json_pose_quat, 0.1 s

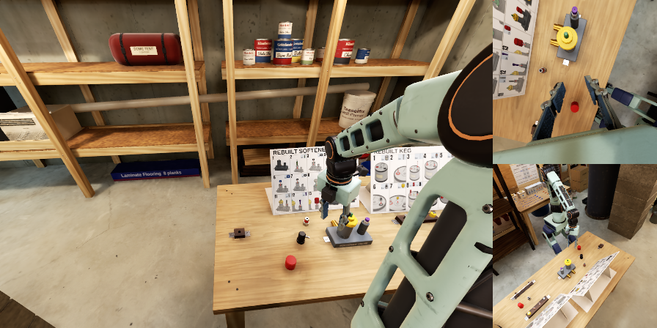R 415 -187 195, 6 -19 -98, -85 -52 5, 49. Base. Camera 8 128 696, 83 -7 -56, -8 -100 0
{"arm": {"position": [0.415, -0.187, 0.195], "rotation": [0.068, 0.870, -0.483, 0.070], "gripper": 0.049}, "base": [0.000, 0.000, 0.000]}

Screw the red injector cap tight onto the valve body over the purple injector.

{"arm": {"position": [0.401, -0.142, 0.177], "rotation": [0.049, 0.889, -0.453, 0.045], "gripper": 0.051}}
